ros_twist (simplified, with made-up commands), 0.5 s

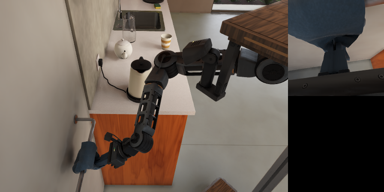R 553 628 992, 46 61 -64, 80 -60 0, 3. Camera 66 785 1787, 59 -46 -66, -60 -80 2

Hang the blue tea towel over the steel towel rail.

twist: {linear: {x: 0.003, y: 0.002, z: -0.010}, angular: {x: 0.00, y: 0.00, z: 0.00}}
gripper: {position: 0.005}
